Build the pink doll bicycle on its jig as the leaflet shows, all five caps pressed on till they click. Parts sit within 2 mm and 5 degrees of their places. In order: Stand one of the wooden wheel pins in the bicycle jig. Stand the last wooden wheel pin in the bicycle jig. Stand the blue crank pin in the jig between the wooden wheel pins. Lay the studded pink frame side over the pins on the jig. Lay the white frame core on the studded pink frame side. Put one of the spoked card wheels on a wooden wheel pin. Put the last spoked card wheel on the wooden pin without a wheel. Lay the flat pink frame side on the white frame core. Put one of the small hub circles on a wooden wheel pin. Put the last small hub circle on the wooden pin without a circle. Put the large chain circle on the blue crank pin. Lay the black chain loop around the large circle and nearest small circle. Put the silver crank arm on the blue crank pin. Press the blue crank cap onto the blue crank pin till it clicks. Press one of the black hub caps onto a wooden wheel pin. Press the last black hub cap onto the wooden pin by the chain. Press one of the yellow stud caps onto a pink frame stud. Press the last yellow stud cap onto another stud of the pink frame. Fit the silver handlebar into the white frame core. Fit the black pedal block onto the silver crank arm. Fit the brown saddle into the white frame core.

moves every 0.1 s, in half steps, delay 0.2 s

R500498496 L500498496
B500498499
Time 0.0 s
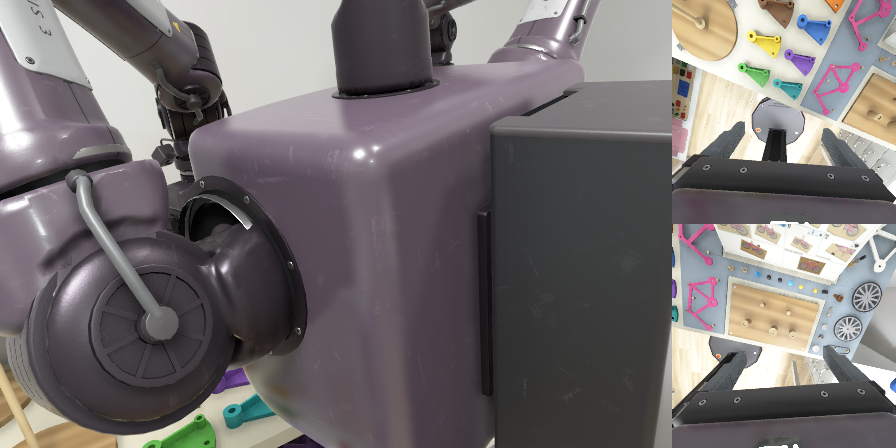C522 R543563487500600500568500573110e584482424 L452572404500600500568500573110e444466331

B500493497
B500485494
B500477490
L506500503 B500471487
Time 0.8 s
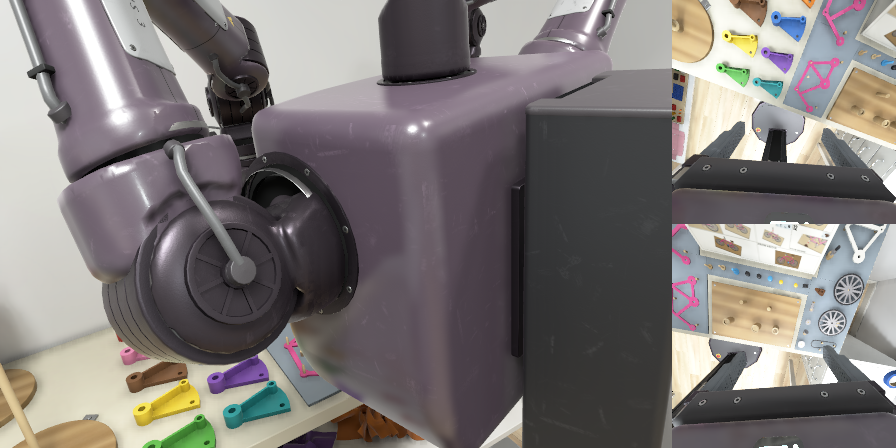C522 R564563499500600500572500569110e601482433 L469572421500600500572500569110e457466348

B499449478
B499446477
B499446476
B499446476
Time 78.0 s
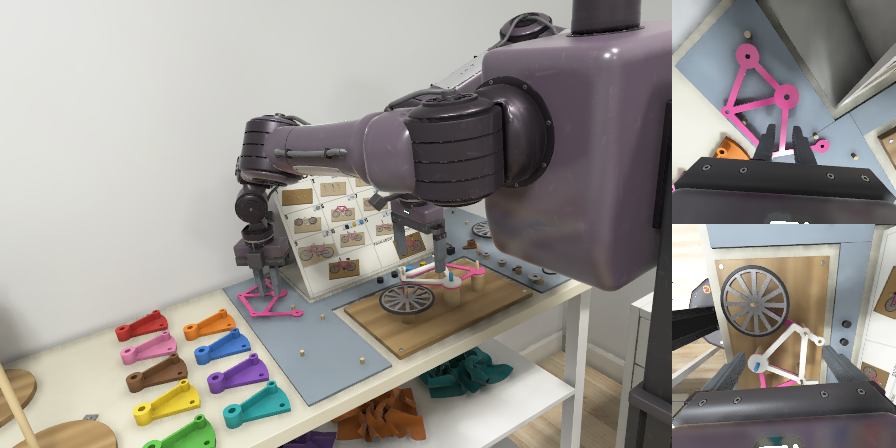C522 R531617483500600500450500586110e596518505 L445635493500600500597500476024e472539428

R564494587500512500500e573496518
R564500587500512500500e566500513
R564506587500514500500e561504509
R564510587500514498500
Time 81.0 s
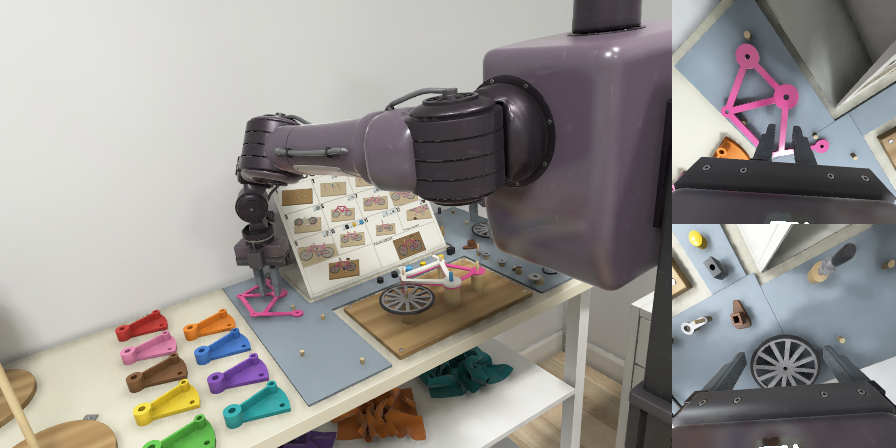C522 R580638553500600500485500599110e631532511 L445635494500600500597500476024e472539428

R524498501
R520498500e510512501
hold
R504498498
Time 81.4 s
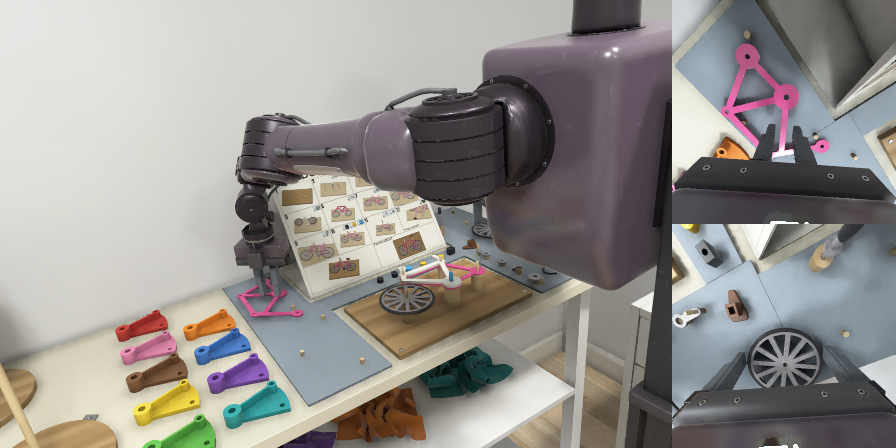C522 R584639554500600500485500599110e635533511 L445635494500600500597500476024e472539428

R500498498
R500498498500500500460
R500498498500500500460
R502498498500500500460
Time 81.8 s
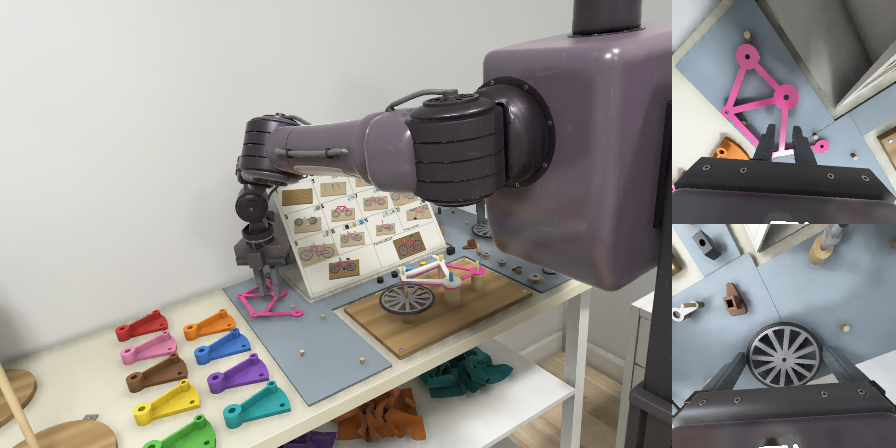C522 R585639554500600500485500599110e635533511 L445635494500600500597500476024e472539428

hold
R502498496500500500490
R500498496500500500490
R500494498500500500490
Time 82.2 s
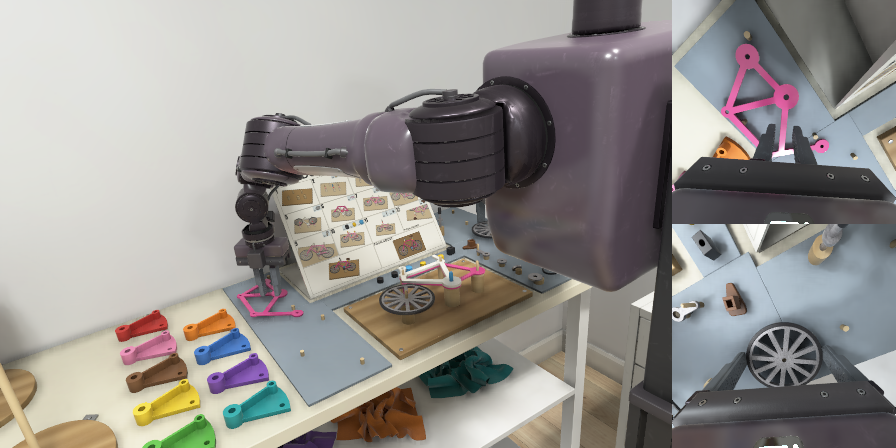C522 R585639554500600500485500599107e635533511 L445635494500600500597500476024e472539428

R500486498
R502476498
R502470498
R500476498
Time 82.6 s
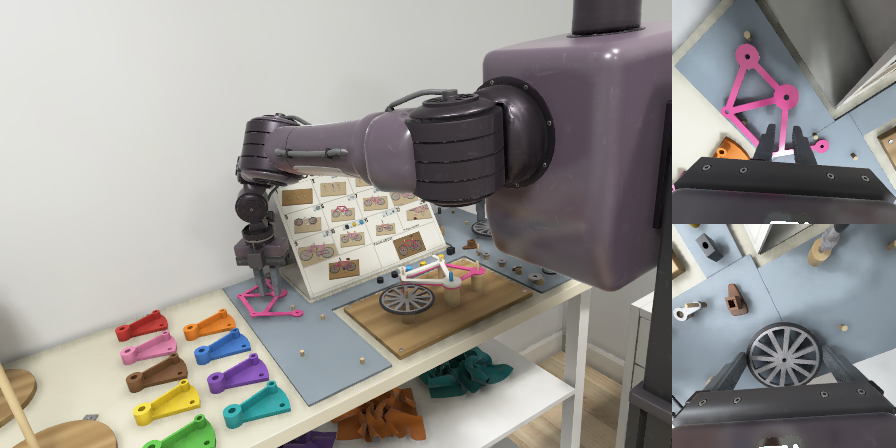C522 R585637554500600500485500599107e636532510 L445635494500600500597500476024e472539428

R500488496
hold
hold
hold
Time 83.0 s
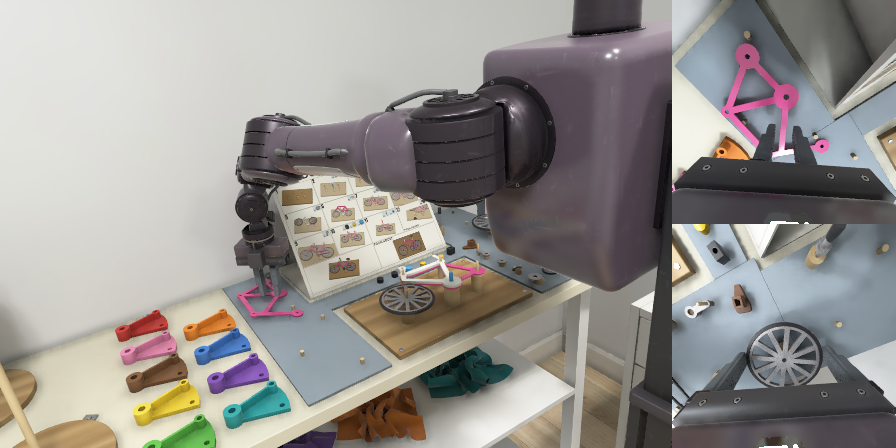C522 R585634554500600500485500599107e637531510 L445635494500600500597500476024e472539428

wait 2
R497472488
R491448475
R480440448
R471448421
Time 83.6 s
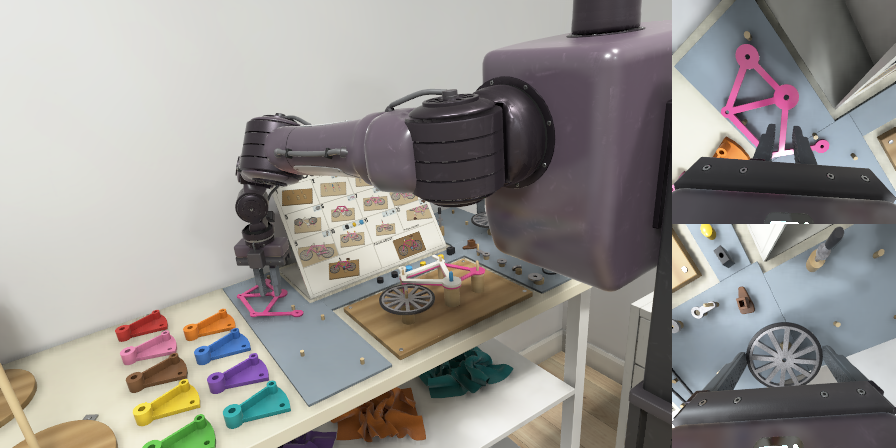C522 R584628552500600500485500599107e639528510 L445635494500600500597500476024e472539428

R465456407
R463468404e498482498
R461476402
R460480398
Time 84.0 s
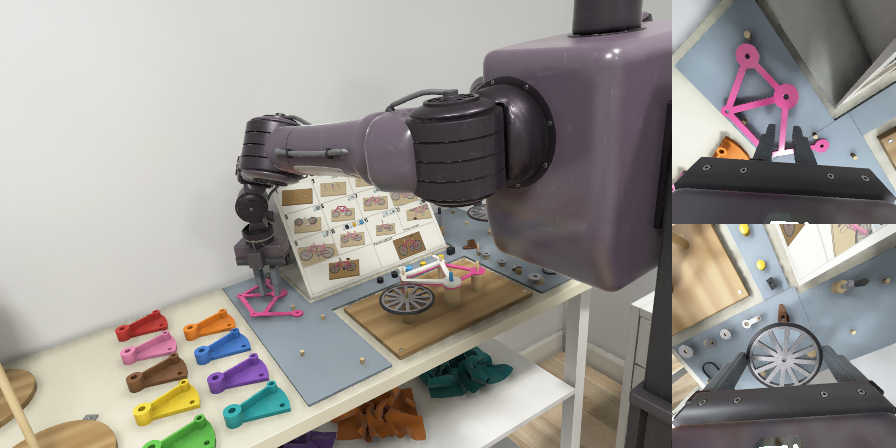C522 R577619533500600501485499599107e643524508 L445635493500600500597500477024e472539428

R460486396e466478504
R460492398e456476505
R462496400
R462504398
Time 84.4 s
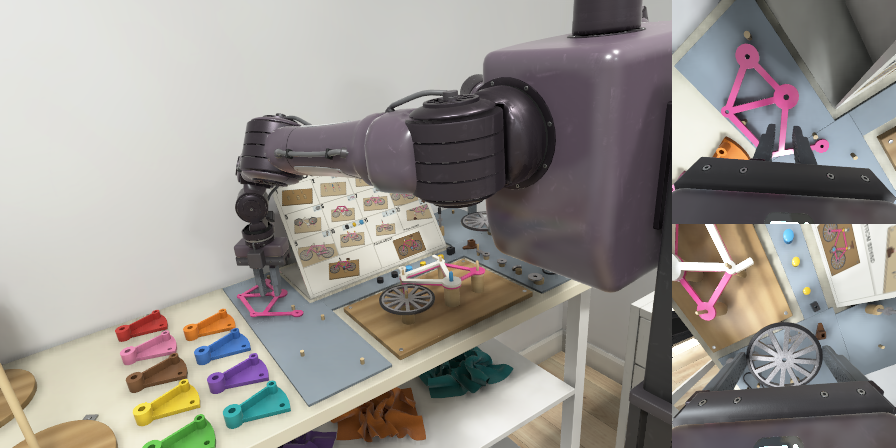C522 R568616511500600501485500599107e637520509 L445635494500600500597500476024e472539428

R460508400
R463510404
R471514421
R479516444e452506500
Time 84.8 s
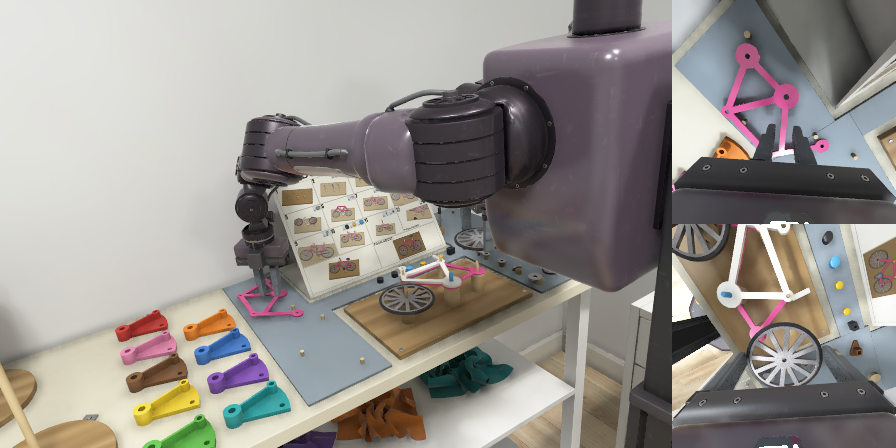C522 R559617489500600500485500599107e625522510 L445635493500600500597500476024e472539428

R491516471e472506499
R499512492
R502508500
R502506500
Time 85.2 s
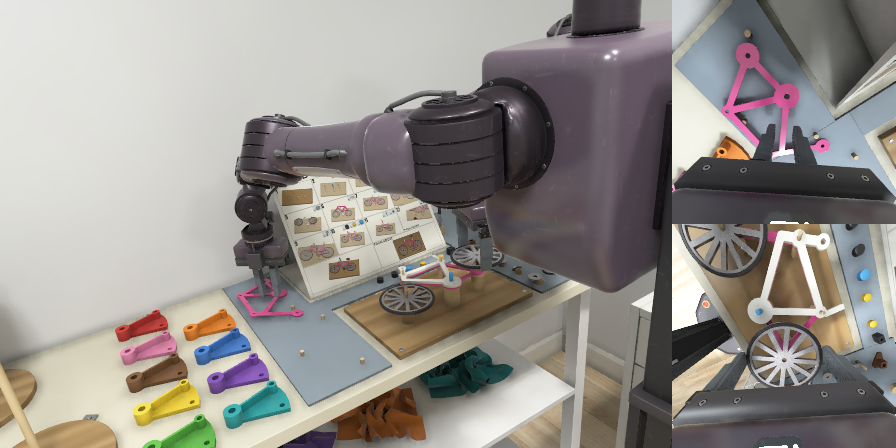C522 R556621482500600500485500599107e618523510 L445635493500600500597500476024e472539428

R502502498
hold
hold
hold
hold
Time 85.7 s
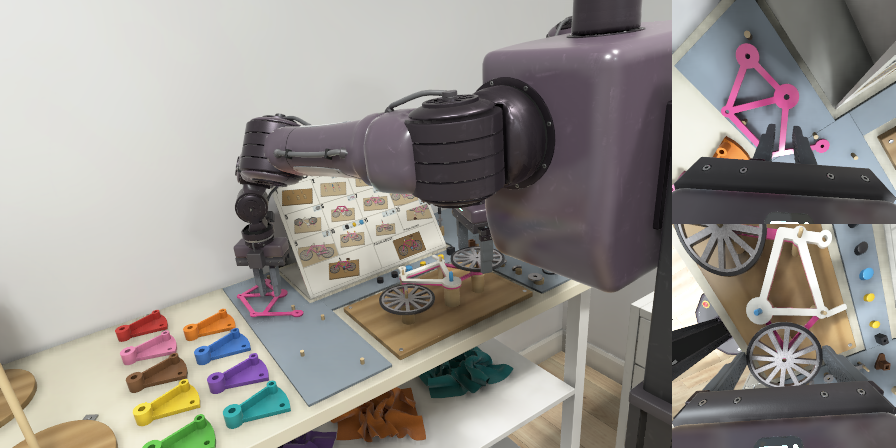C522 R556622482500600500485500599107e618524511 L445635493500600500597500476024e472539428

hold
R502500500
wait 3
R502500500
R502500502
R502504502
R502508500
R502510498
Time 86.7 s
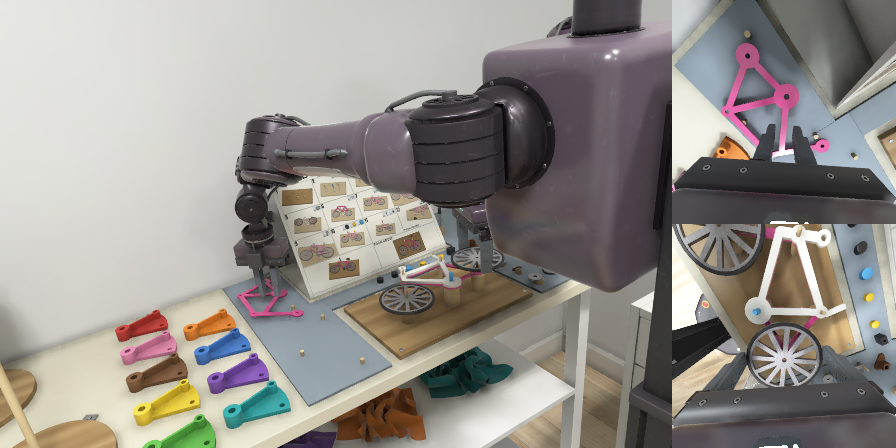C522 R557622482500600500485500599107e618524511 L445635493500600500597500476024e472539428

hold
hold
hold
R502502500
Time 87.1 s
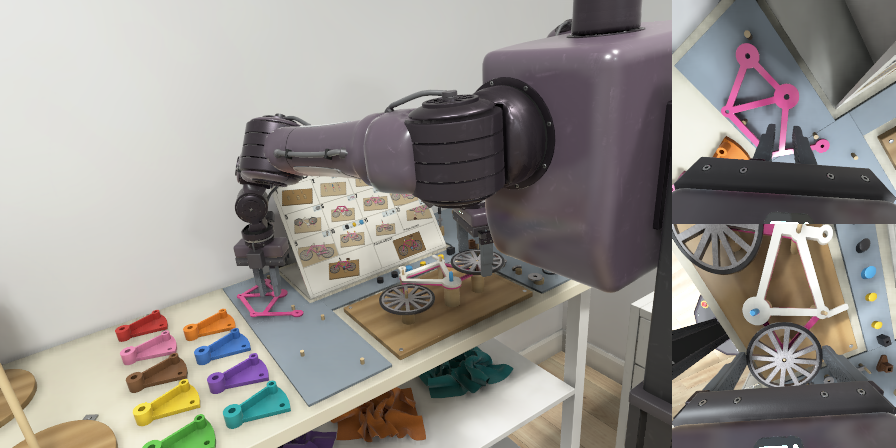C522 R557624482500600500485500599107e618525511 L445635493500600500597500476024e472539428

R502506500
R502510498
R502510498
R502510498
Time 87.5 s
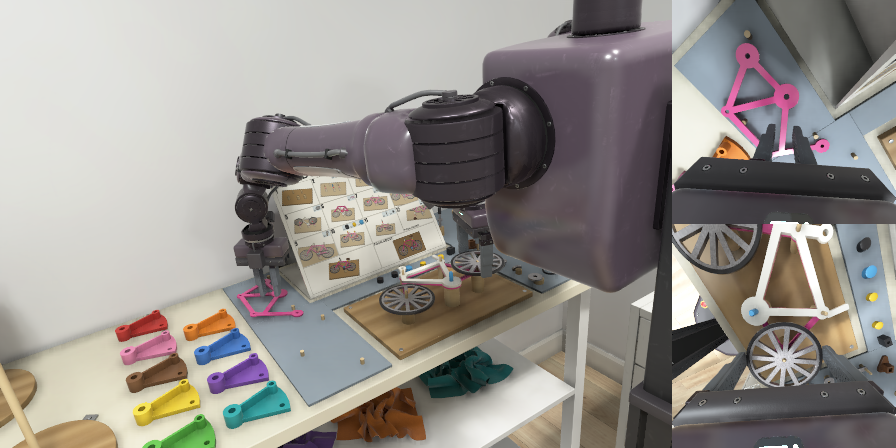C522 R557625482500600500485500599107e618526511 L445635493500600500597500476024e472539428

R500510498
R500510500
R502508500
hold
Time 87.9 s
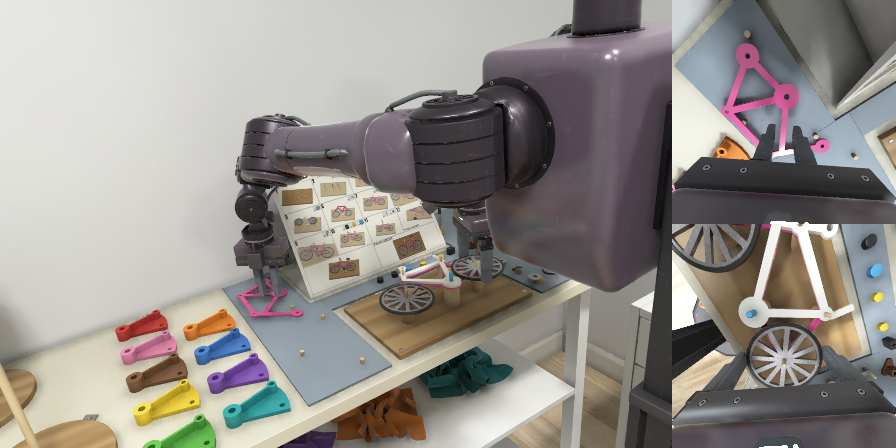C522 R556628483500600500485500599107e617527511 L445635493500600500597500476024e472539428

R502500498
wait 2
L504500496500500502500
L504504496499500506500
L502506498497500510500
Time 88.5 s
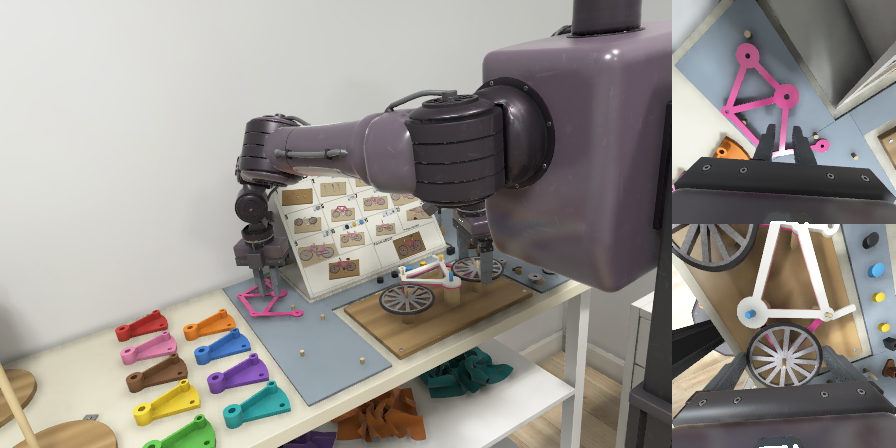C522 R557628483500600500485500599107e617528511 L445635493500600500597500476024e472539428

L504508498495500513500
L502508498495500513500
L502508498497500508500
L502510498
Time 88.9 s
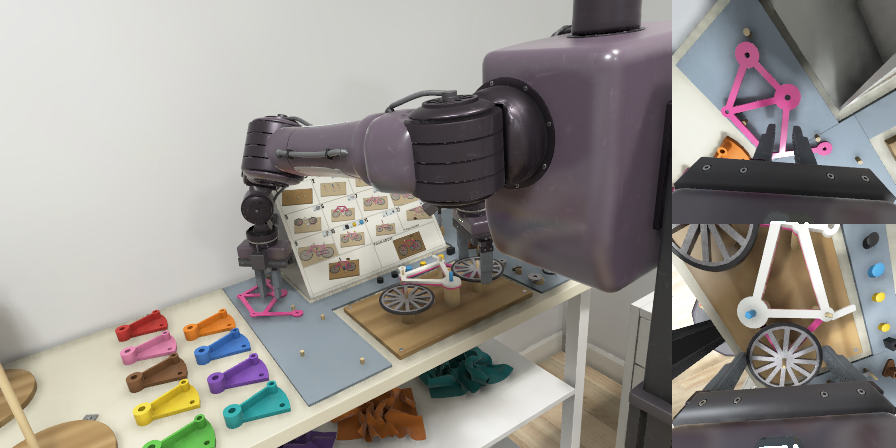C522 R557628483500600500485500599107e617528511 L445637493492600497597507476024e474540430

L502510496
L504510496
L504508496
hold
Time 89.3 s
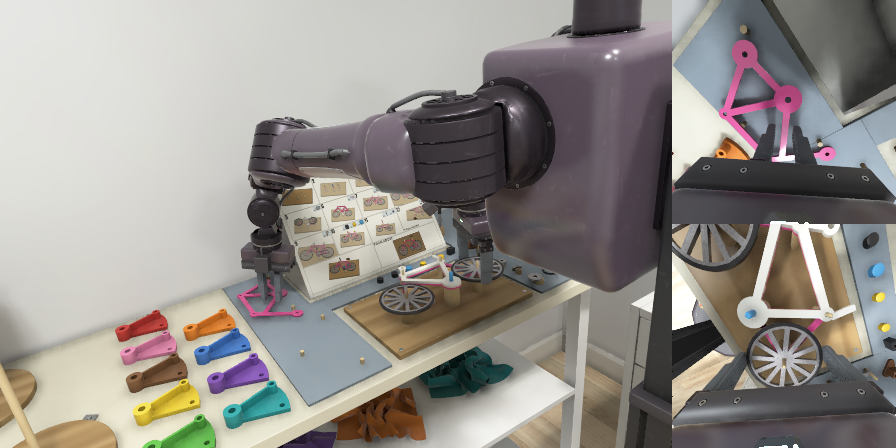C522 R557628483500600500485500599107e617528511 L445639494490599496597509477024e475542431

hold
R502500498500500500510 L504498498500500500476
hold
hold
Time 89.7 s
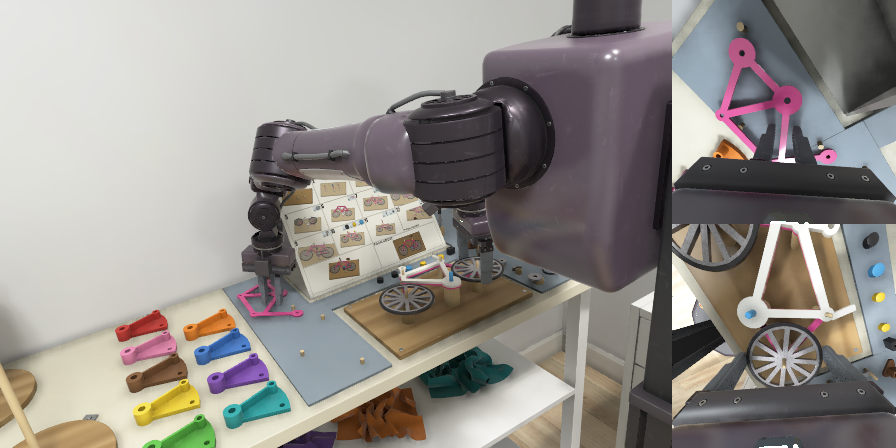C522 R557628483500600500485500599107e617528511 L445640494490599497597509476024e475542431

L502498496
hold
hold
hold
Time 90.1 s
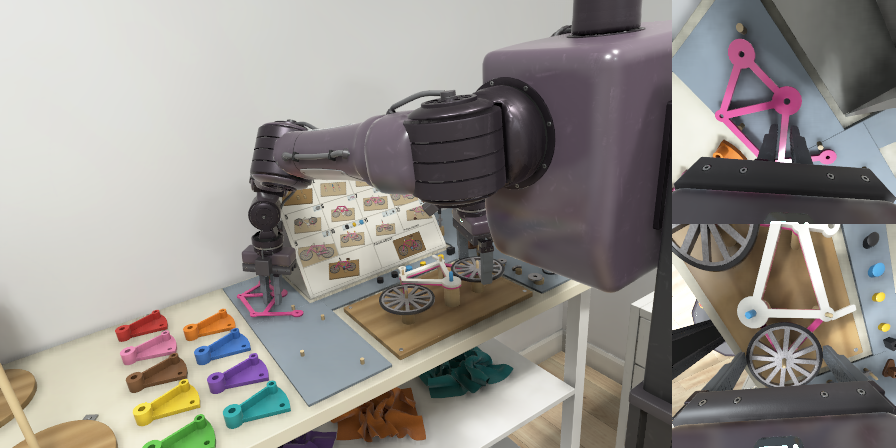C522 R557628482500600500485500599110e617528511 L445641494490599496597509476009e475542431

R496498498 L504492496
R486498498 L504484496
R479498494 L502476496
R479496494 L502472496
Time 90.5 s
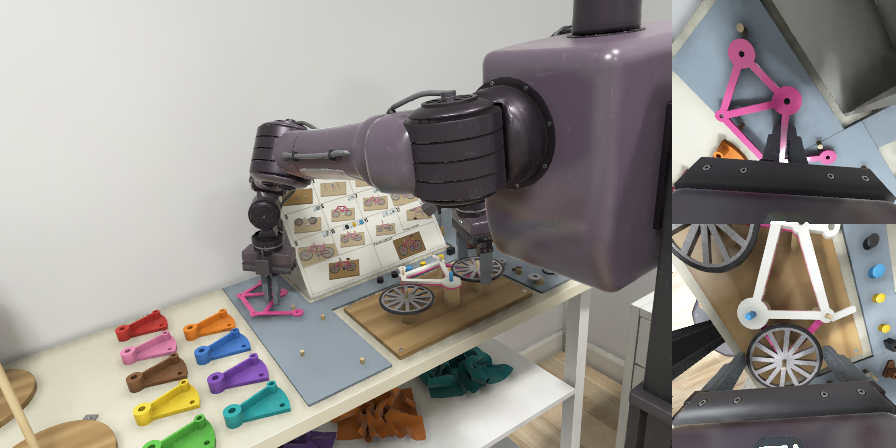C522 R555628482500600500485500599110e615528511 L445639494490599497597509476009e475541430

R485488496 L502478496
R494478499 L504488496
R511462505500502500500
R530442513500504500500e536456498
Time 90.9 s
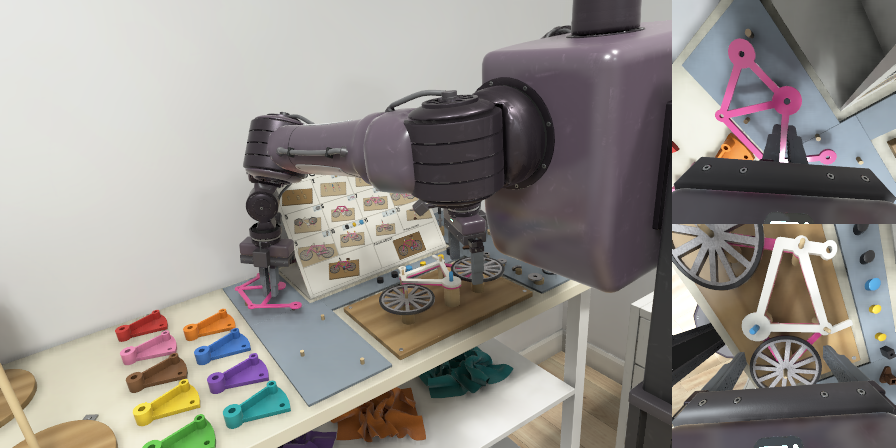C522 R551626482500600500485500599110e613527510 L445635494490599496597509476009e474539430

R551438524500506500500e562438495
R575446536500508500500e590452492
R588460544500510500500e610478489
R592470548500510500500e613496483
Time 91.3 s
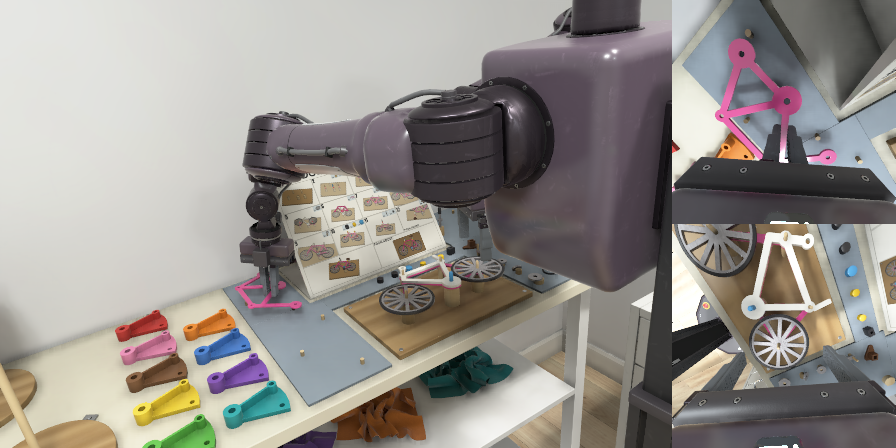C522 R562614487500600500490500599110e627516509 L445635493490599496597509476009e474539430

R596482547500508500500e614508475 L502498498
R596492547500508500500e609518467
R594504548500508498500e597526465
R590512544502508498500e584526460
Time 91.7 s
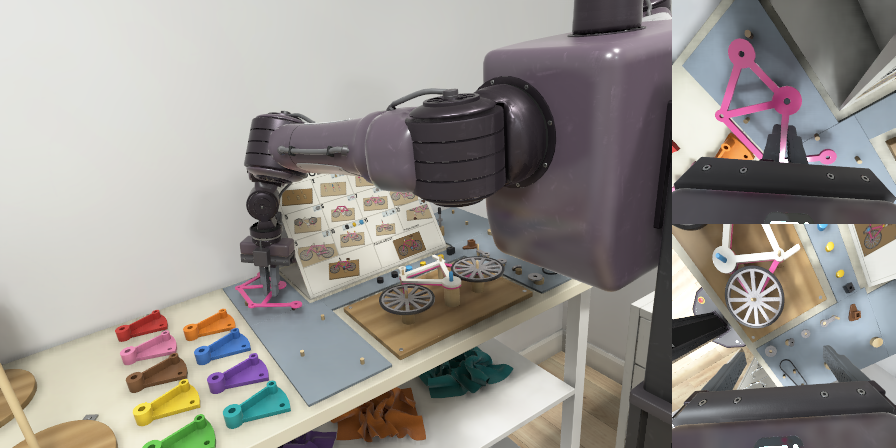C522 R583609498499600500497500600110e653518503 L445635494490599496597509476009e474539430

R575516538502508500500
R553516526500506500500
R530512515
R510504503502502498500
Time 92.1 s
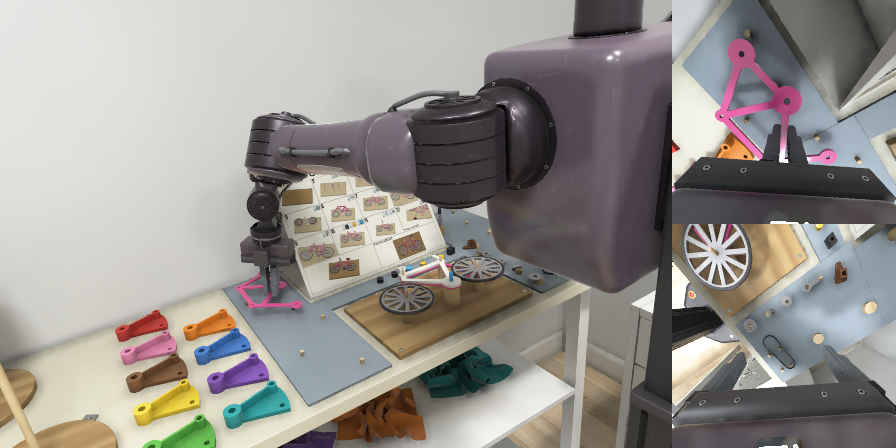C522 R600613507499600500502500600110e670524495 L445635494490599496597509476009e474539430

hold
R498498498
hold
L508490481
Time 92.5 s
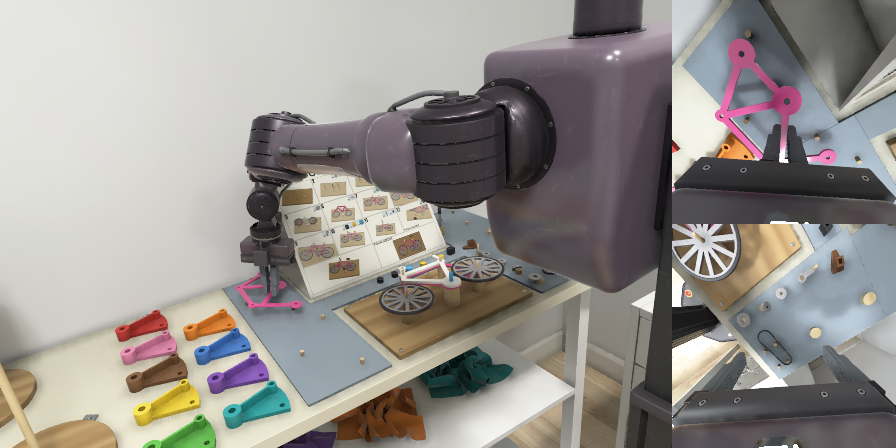C522 R601614508500600500503500600110e670525494 L445635494490599496597509476009e474539430

L520476461
L533464438
L541454421e449458423
L549448418e459448426
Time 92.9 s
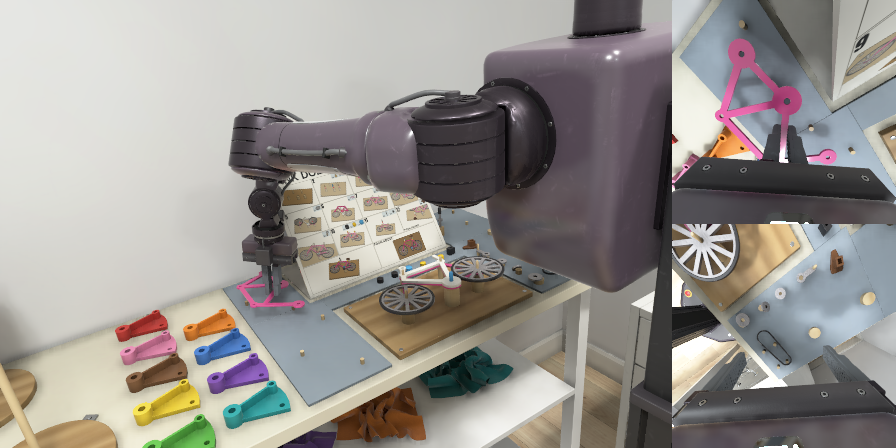C522 R601614508500600500503500600110e670525494 L449631486489599497597510476009e466534420

L559450421e473450437
L571458431498516498500e484450449
L582466446498544496500e492458463
L590474463497560494500e498474482
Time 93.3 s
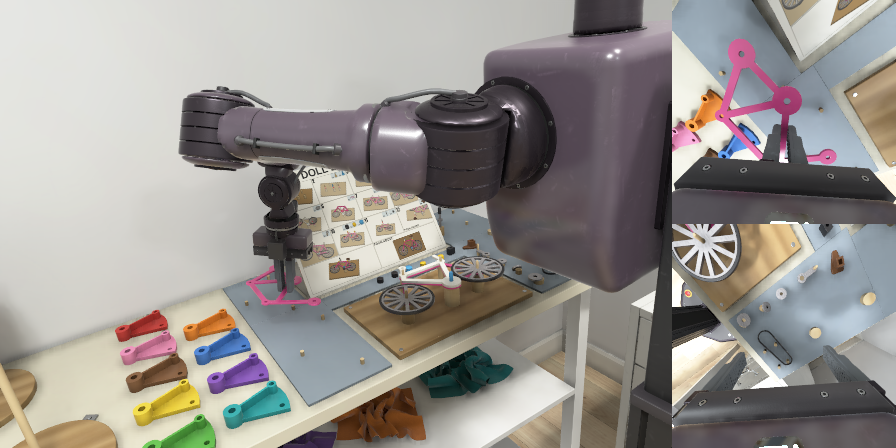C522 R601613508500600500503500600110e670524494 L462620470489599498595510472009e458523404

L596484481499564494500e504482502
L602492496499566494500
L604498508498566496500
L601502517498564496500
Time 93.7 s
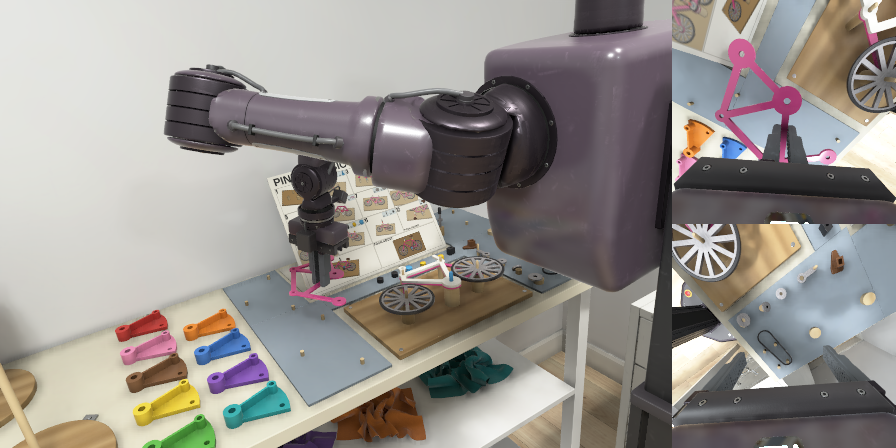C522 R601613508500600500503500600110e670524495 L483616465493600502572506431009e459518403

L601504519497564494500
L601504519497564494500e535494562
L601506517498564496500e544494567
L599504519500564496500e548498565
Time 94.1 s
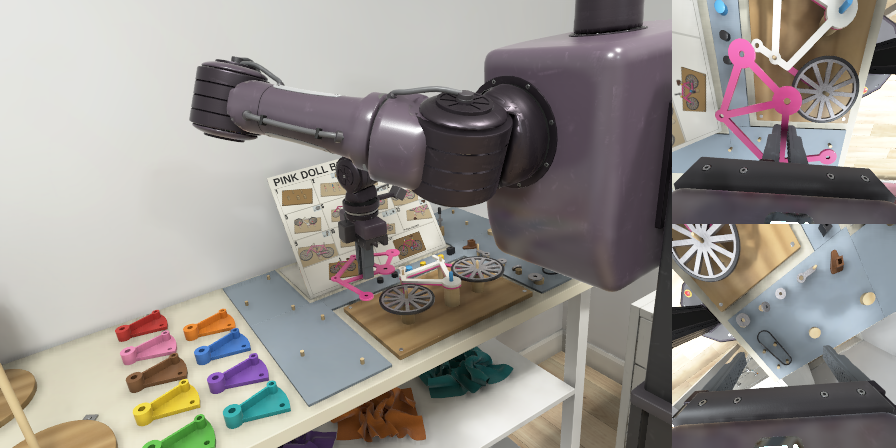C522 R601614508500600500503500600110e670524495 L505617470497600502530503405009e465517416

L597504517498562496500e554498564
L584502514498554498500
L570502512498540498500
L543506505500524498500
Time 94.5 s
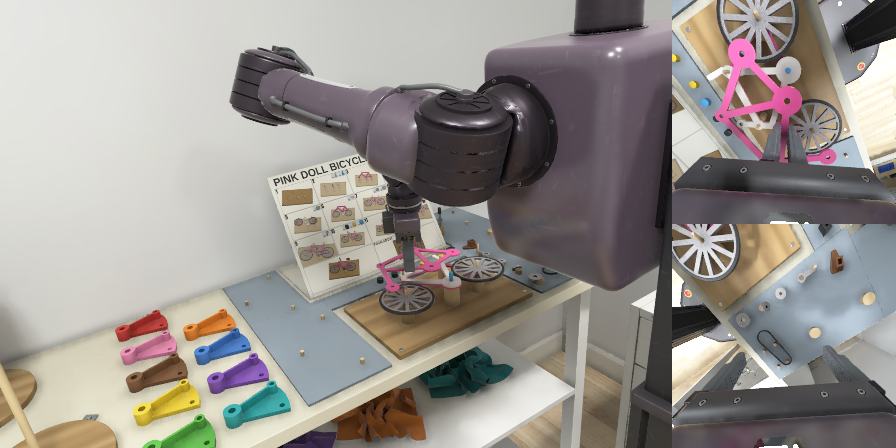C522 R601614508500600500503500600110e670524495 L526618474499600501484501401009e477516430

L516510500
L500508498
L498506496500500500500
hold
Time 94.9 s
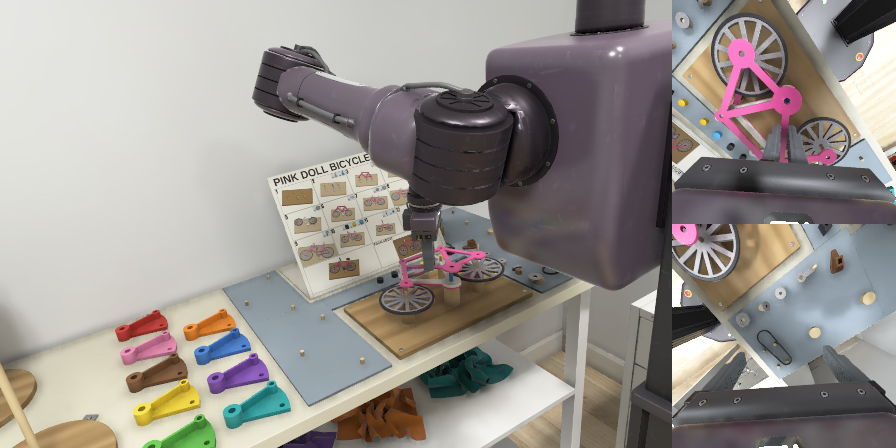C522 R601614508500600500503500600110e670524495 L532620475500600500473500404009e480517433

hold
hold
hold
hold
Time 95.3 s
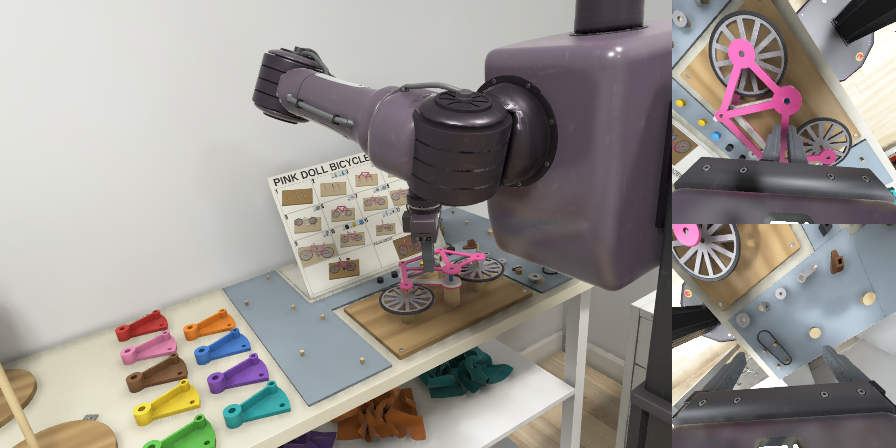C522 R601614508500600500503500600110e670524495 L532621475500600500473500404009e480518434

hold
L498500498
hold
L498500498
L498498498
R500498496
hold
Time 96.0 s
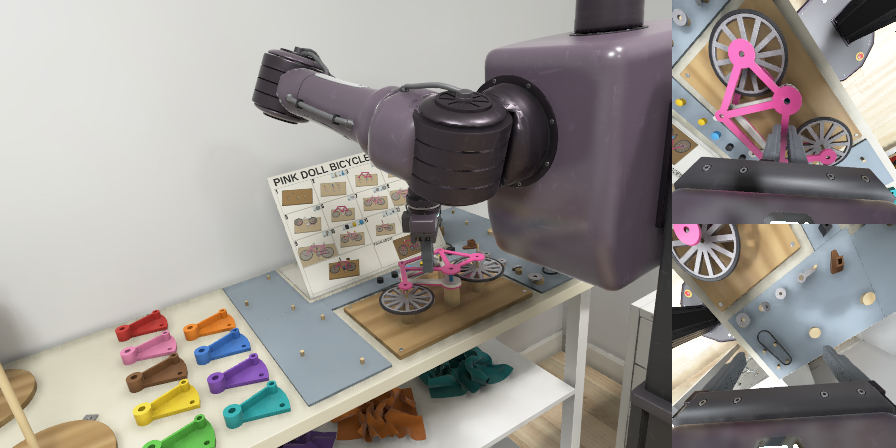C522 R601614508500600500503500600110e670524495 L532621475500600500473500404009e480518434

hold
L500500498
L500504496
L500508496
L500508498
L500510498
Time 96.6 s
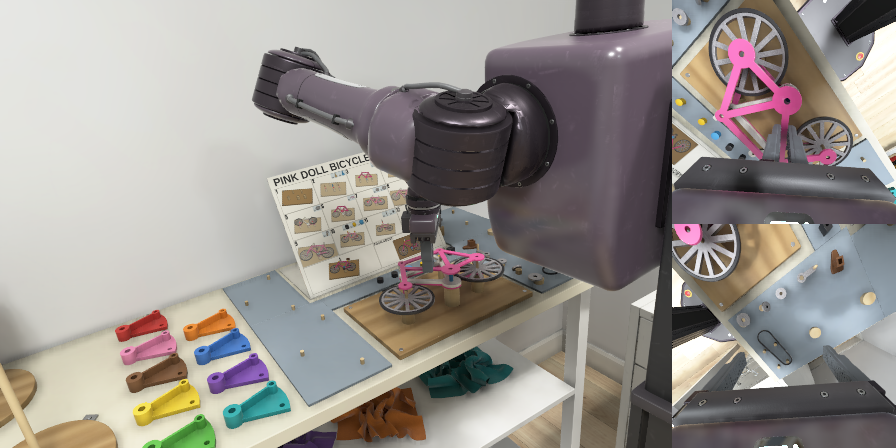C522 R601614508500600500503500600110e670524495 L532622475500600500473500404009e480518434

L500510498
L500510498
L500508496
hold
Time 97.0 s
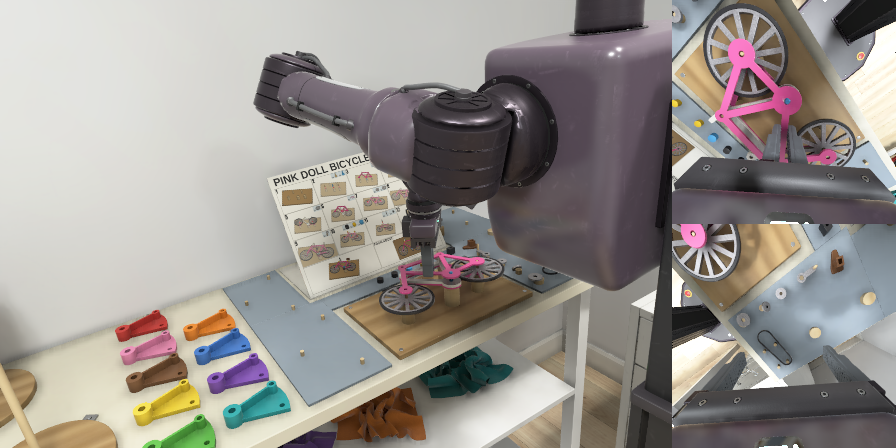C522 R601614508500600500503500600110e670524495 L532624475500600500473500404009e481520434

hold
hold
L500500498
L498506498
L498510498
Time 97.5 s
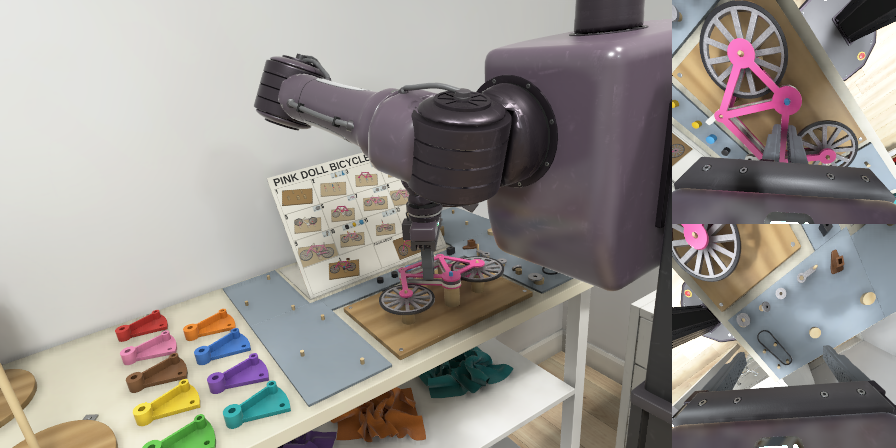C522 R601614508500600500503500600110e670524495 L532625475500600500473500404009e481520435

L498508498
hold
hold
L500500498500500500510
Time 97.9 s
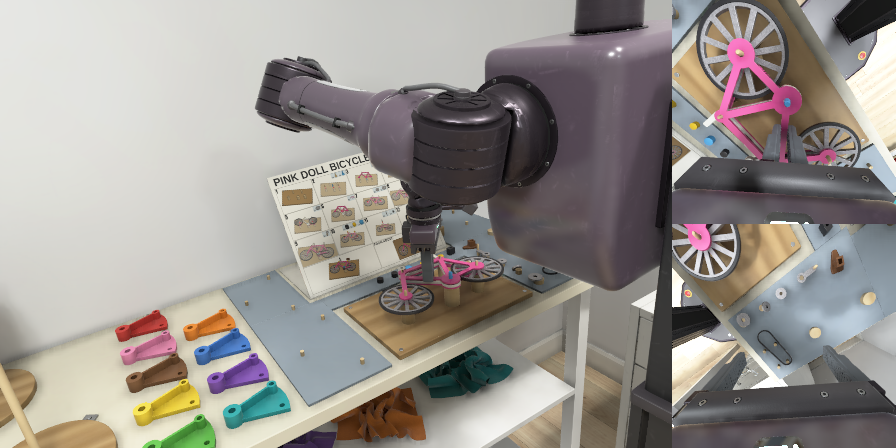C522 R601614508500600500503500600110e670524495 L531627475500600500473500404009e481521435

hold
hold
hold
hold
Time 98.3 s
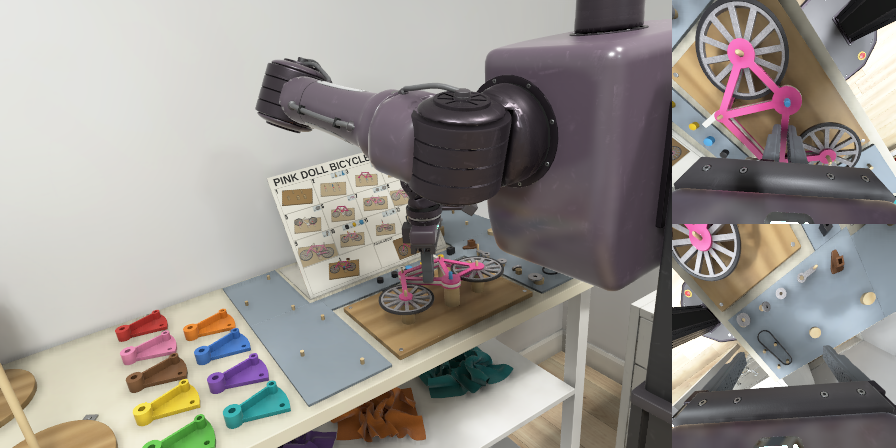C522 R601614508500600500503500600110e670524495 L532627475500600500473500404009e481521435

hold
R500498498500500500460 L500498496
R482496498500500500460 L500492496
R458496499500500500460 L500480496
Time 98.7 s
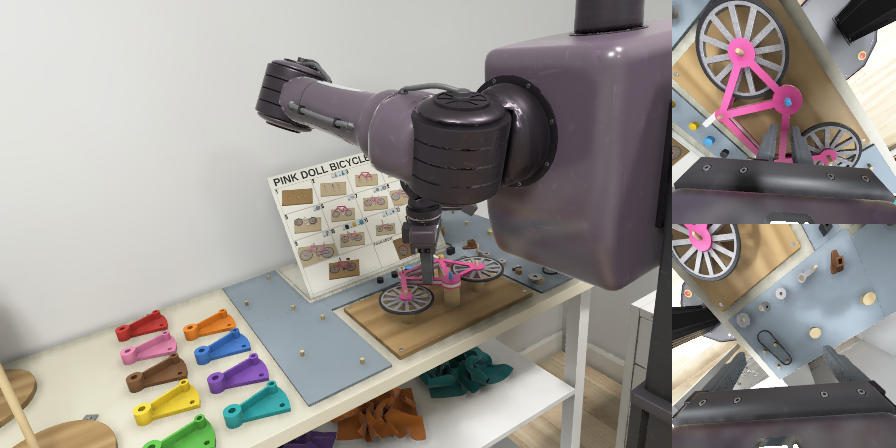C522 R601614508500600500503500600110e670524495 L531627475500600500473500404019e481521435

R440516501 L485462490500488500500
R430546500500500500460 L467444478500470500500e470468463
R436566499500500500460 L445444462500458500500e451472443
R448576500500500500461 L426454450500450500500e439484426
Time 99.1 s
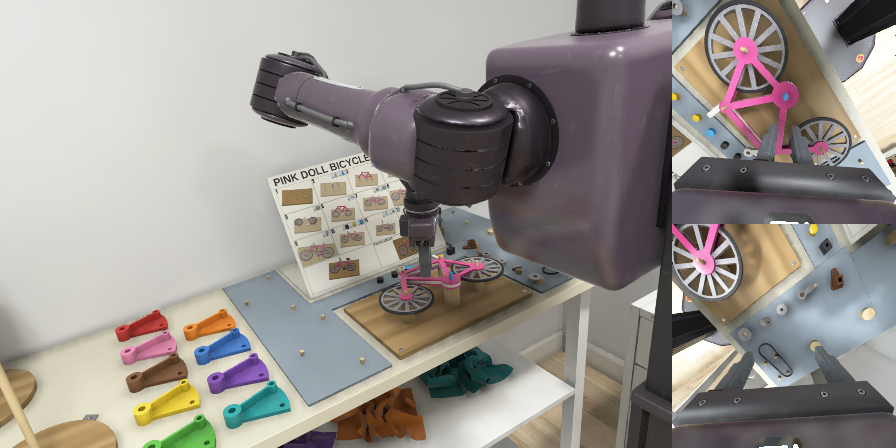C522 R589618508500600500503500600073e656522503 L528619473500600500484500401019e477517430

R462568498 L417466443500446500500e438488415
R476554499 L413476440500444500500e443494408
R488530499502500502500e485524508 L410482438500444500500e448502401
L413488440500446500500e456508400
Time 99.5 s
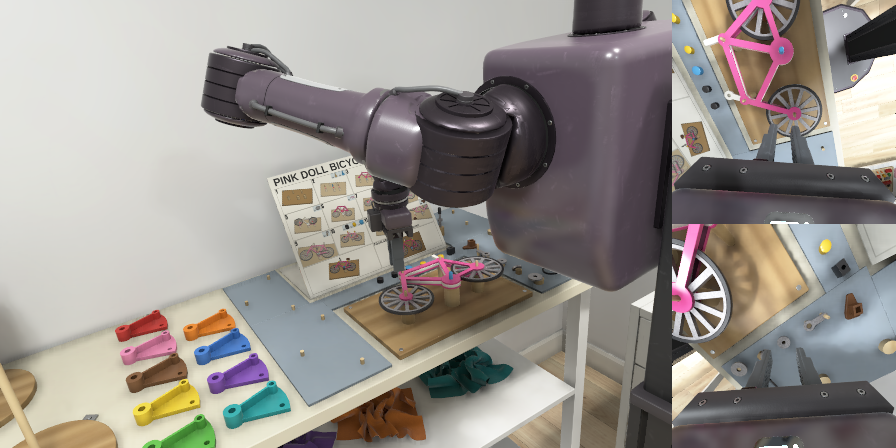C522 R579633509501600499503501600034e643526508 L510611462500600501524501403019e464514411

L410496438498446500500e464514401
L411502440498444500500e473520404
L411508442500446500500e481524406
L415512443500448500500e490524413
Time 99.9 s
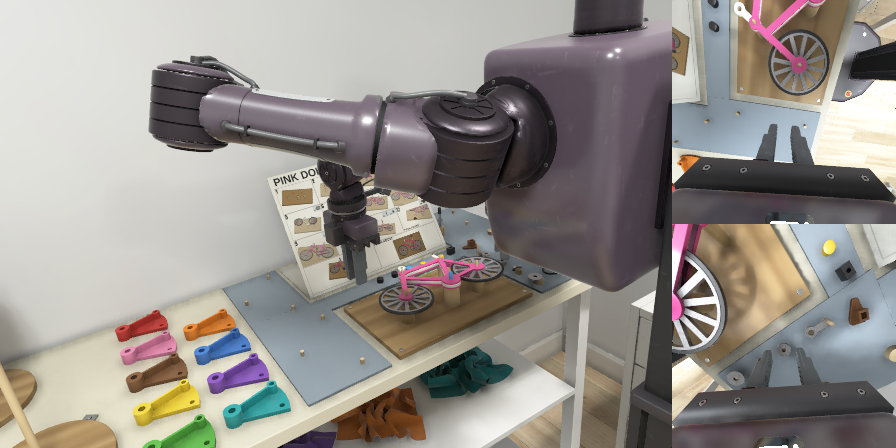C522 R579635509500600500503500600034e643528509 L490610449500600500562500422019e455517388

L432514453498458500500
L452516467498470502500
L476510483500484502500
L493504493500494500500
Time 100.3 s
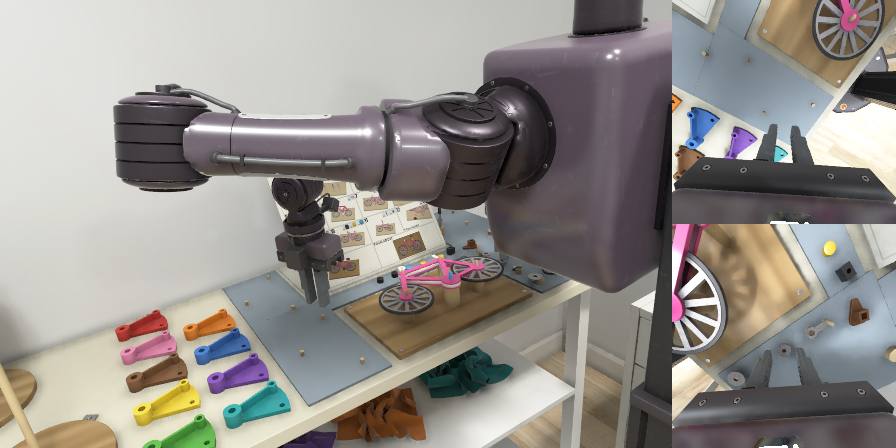C522 R579634509500600500503500600034e643528509 L475613439500600500584500446019e454522372

hold
R502500498
hold
hold
hold
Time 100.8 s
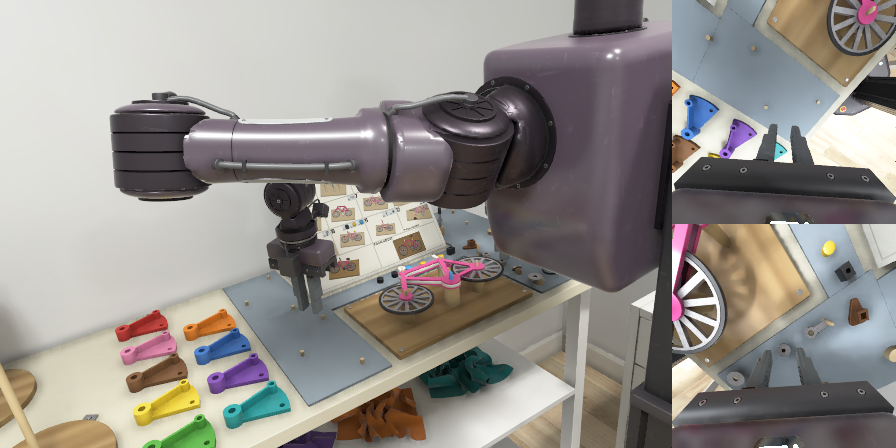C522 R579635509500600500503500600034e643528509 L474614438500600500585500448019e454523371

L504498500
L504498502
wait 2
R500508500
R500518500
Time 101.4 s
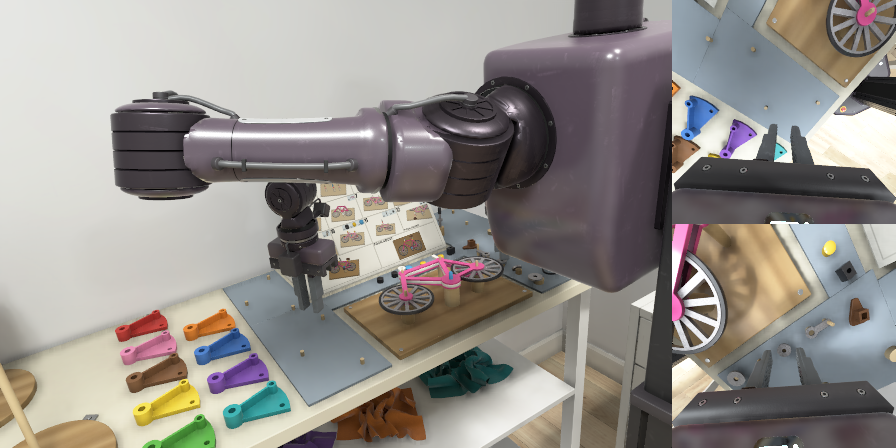C522 R579635509500600500503500600034e643528509 L474614438500600500585500448019e454522371

R502520500
R502516500
R502508498
hold
